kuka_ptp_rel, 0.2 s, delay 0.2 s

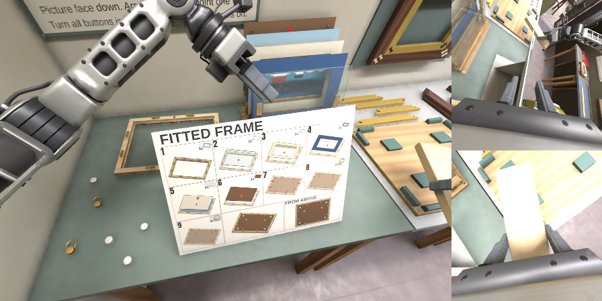R joints 64 96 -89 108 -111 42 32, 392 -496 119, 45 -8 -89, -17 -99 0, 71. L joints 66 20 -49 87 99 -82 -3, 456 -40 306, -16 -75 -64, -83 -24 50, 36. Torso joints 484. Base. Head 5 50. Camera 117 7 533, 64 6 -77, 9 -100 0

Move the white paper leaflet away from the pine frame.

R: GRIP(61.3)
L: PTP_REL {A1 -1.09, A2 0.43, A3 -0.26, A4 1.20, A5 -0.49, A6 0.68, A7 0.10}
